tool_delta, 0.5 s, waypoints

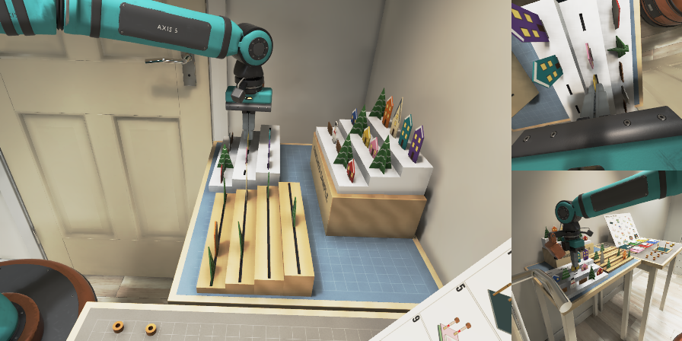R -10 382 797, 0 100 0, -100 0 6, 1. Camera 475, 1 53 85, 100 -2 0

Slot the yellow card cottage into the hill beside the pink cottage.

R500500522500500500499
